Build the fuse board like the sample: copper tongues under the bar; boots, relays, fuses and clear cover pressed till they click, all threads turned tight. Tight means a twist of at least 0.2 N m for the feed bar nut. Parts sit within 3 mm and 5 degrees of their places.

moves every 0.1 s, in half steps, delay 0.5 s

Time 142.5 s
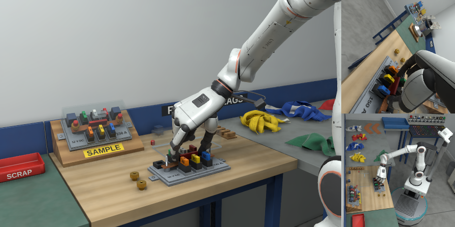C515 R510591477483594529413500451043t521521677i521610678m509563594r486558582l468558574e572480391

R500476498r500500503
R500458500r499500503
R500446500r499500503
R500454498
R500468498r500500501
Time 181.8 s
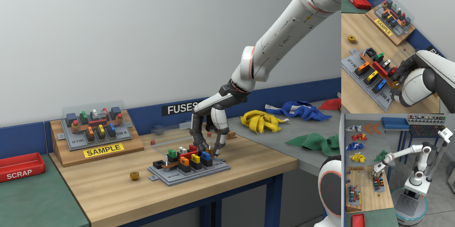C515 R526591486500600499431500572027t521542676i534590678m509591678r486557594l470556585e576478378

Rt500498500i500498500m500501500
Rt501514496i498494498m500493497r500501498l500500498
Rt503529489i497487494m499487493r500500496l501500496
R500498498500504500500t503530489i497486494m499486493r500500496l501501496
R500498500500514500500t503526491i498487495m499487494r500500496l501501496
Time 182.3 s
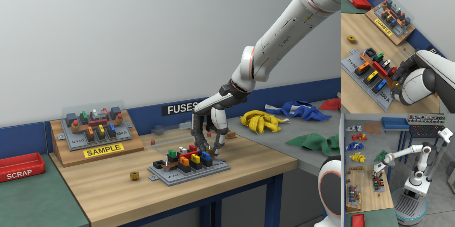C515 R526591486500600499431500573017t522546676i534584678m509585678r486557594l470556585e576478378

R500498500500526500500r500500496l501501496
R500498500500530498500r499500496
R500498498502530498500t504526491r499501496l500501497
R500496498502532500500t505527491r500501496l500501497
R500498500500532500500t506528490i497487496m500486494r500501496l500501497
R498498500500532500500t508531488i496485495m500484493r500501496l500501497
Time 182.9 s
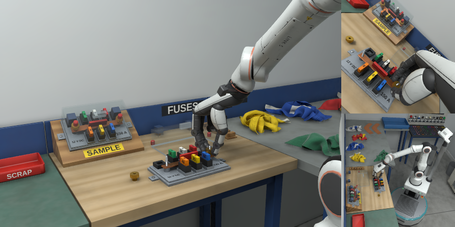C515 R526591486500600499435501576014t521548676i534583677m509584677r486557589l470556581e576478377

R500496500500530500500t510535486i496483494m499482492l500501497
R500498500500532498500t511537485i496483493m499481491r499502498
R500498502500534498500
R502498502500534498500r499502499
R502498502500532498500r500502499
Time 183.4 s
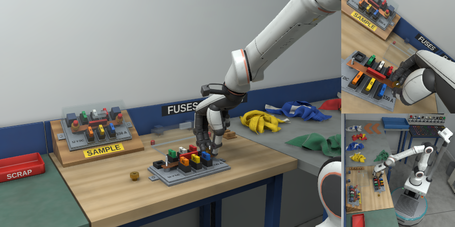C515 R526591486500600499459501591013t518549675i535582677m508584677r486558583l470558575e578478373

R502498502502524500500
R504496501502512500500
Rt512537484i496486494m498480490
R504498501
Rt512536485
